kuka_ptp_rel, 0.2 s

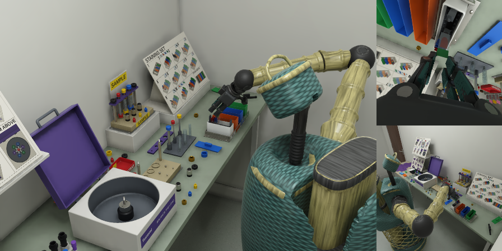R joints 147 61 44 131 -99 -56 43, 666 -255 946, 60 12 -79, -39 91 -16, 25. Torso joints 431. Base. Camera -598 977 1922, 66 -55 -52, -65 -76 -2

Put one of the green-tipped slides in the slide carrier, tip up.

PTP_REL {A1 -0.15, A2 -0.06, A3 -0.11, A4 0.15, A5 -0.34, A6 0.13, A7 0.32}
GRIP(21.6)
